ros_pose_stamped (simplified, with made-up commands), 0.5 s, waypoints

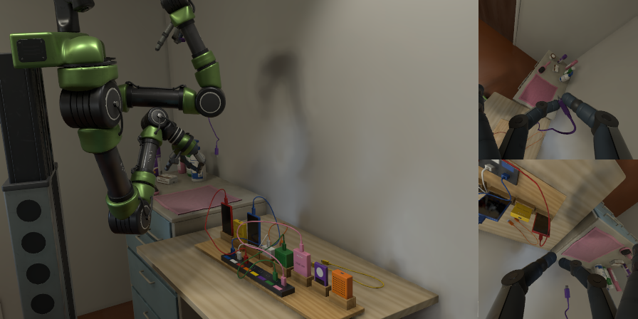R 384 184 315, 31 42 -85, -81 58 -1, 49, tips 0 -11 146, 12 103 128, -12 7 147. L 380 365 766, -11 73 -68, 71 53 46, 50, tips 0 14 145, 12 -103 128, -12 -3 143. Base. Camera 147 -1555 748, 22 95 -23, 97 -23 -5
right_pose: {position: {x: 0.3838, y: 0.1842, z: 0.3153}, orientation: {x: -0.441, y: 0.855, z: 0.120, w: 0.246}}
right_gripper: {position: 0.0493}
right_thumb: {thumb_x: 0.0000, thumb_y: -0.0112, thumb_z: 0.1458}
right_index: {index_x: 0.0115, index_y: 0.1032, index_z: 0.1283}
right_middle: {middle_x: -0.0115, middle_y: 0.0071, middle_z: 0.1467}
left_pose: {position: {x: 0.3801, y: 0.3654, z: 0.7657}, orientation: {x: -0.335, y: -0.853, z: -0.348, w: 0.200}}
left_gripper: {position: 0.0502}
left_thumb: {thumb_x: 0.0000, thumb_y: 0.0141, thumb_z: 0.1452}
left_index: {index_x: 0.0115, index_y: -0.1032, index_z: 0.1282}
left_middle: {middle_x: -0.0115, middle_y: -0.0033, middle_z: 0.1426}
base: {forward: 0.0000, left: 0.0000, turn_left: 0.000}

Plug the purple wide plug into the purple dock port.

right_pose: {position: {x: 0.3838, y: 0.1841, z: 0.3154}, orientation: {x: -0.441, y: 0.855, z: 0.120, w: 0.246}}
right_gripper: {position: 0.0494}
right_thumb: {thumb_x: 0.0000, thumb_y: -0.0117, thumb_z: 0.1460}
right_index: {index_x: 0.0115, index_y: 0.1035, index_z: 0.1281}
right_middle: {middle_x: -0.0115, middle_y: 0.0068, middle_z: 0.1466}
left_pose: {position: {x: 0.3789, y: 0.3646, z: 0.7659}, orientation: {x: -0.334, y: -0.853, z: -0.348, w: 0.200}}
left_gripper: {position: 0.0355}
left_thumb: {thumb_x: 0.0000, thumb_y: 0.0099, thumb_z: 0.1445}
left_index: {index_x: 0.0115, index_y: -0.1034, index_z: 0.1280}
left_middle: {middle_x: -0.0115, middle_y: 0.0031, middle_z: 0.1396}
